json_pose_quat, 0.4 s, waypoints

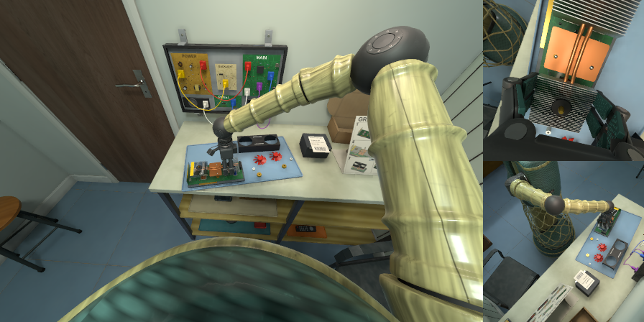R 618 231 67, 1 -1 -100, 91 41 1, 89. Camera 127 22 680, 65 18 -74, 27 -96 0
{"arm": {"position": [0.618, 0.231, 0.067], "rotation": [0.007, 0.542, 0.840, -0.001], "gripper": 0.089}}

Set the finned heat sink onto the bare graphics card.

{"arm": {"position": [0.617, 0.230, 0.051], "rotation": [0.001, 0.541, 0.841, 0.003], "gripper": 0.083}}
